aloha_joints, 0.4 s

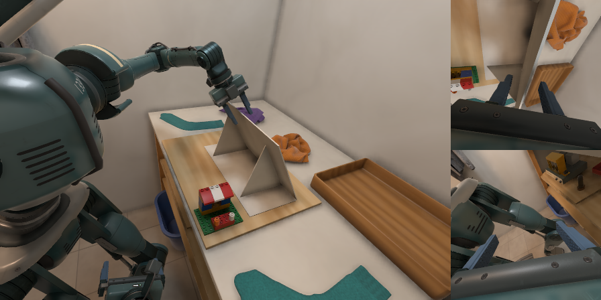R joints 3 37 -43 109 -86 76 -66, 191 -40 781, -48 77 -42, 87 36 -35, 110. L joints 85 84 -71 128 75 -78 -19, 438 343 1061, 55 1 -84, 75 43 50, 50. Torso joints 392. Base. Camera 413 -305 1361, -2 82 -57, 99 8 8
[1.491, 1.460, -1.232, 2.232, 1.314, -1.369, -0.336, 0.46, 0.052, 0.652, -0.754, 1.910, -1.498, 1.318, -1.159, 1.00, 0.392, 0.000, 0.000, 0.000]

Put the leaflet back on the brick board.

[1.594, 1.452, -1.116, 2.227, 1.456, -1.528, -0.357, 0.46, 0.052, 0.652, -0.754, 1.910, -1.498, 1.318, -1.159, 1.00, 0.392, 0.000, 0.000, 0.000]
